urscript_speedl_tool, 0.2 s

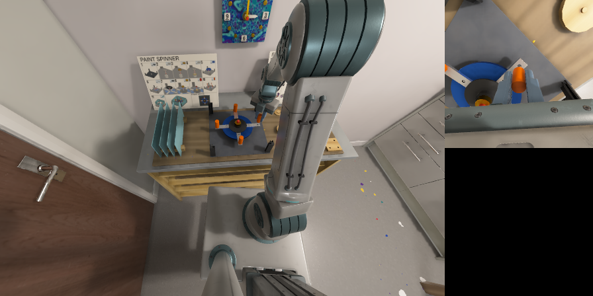R 182 546 499, 0 100 0, 80 0 -60, 19. Base. Camera 660, 0 86 51, 100 0 0

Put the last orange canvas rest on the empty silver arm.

speedl(in_tool([0.003, 0.002, 0.066, -0.02, -0.04, 0.00]), a=5)
rq_move(234)
set_base([0.000, 0.000, 0.00])
